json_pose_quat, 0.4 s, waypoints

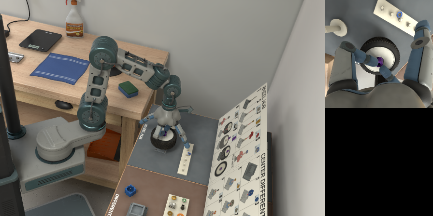R 488 -142 77, 0 0 -100, -89 -46 0, 11, tips 0 -15 126, 115 0 146, 0 15 125, -115 0 145. Base. Camera -200 -1043 1143, 46 63 -63, 86 -50 12
{"arm": {"position": [0.488, -0.142, 0.077], "rotation": [0.002, -0.855, 0.519, -0.001], "gripper": 0.011, "thumb": [0.000, -0.015, 0.126], "index": [0.115, 0.000, 0.146], "middle": [0.000, 0.015, 0.125], "ring": [-0.115, 0.000, 0.145]}, "base": [0.000, 0.000, 0.000]}

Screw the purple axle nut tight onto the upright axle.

{"arm": {"position": [0.488, -0.143, 0.074], "rotation": [0.001, -0.699, 0.715, 0.002], "gripper": 0.009, "index": [0.115, 0.000, 0.145], "middle": [0.000, 0.014, 0.125], "ring": [-0.116, 0.000, 0.145]}}
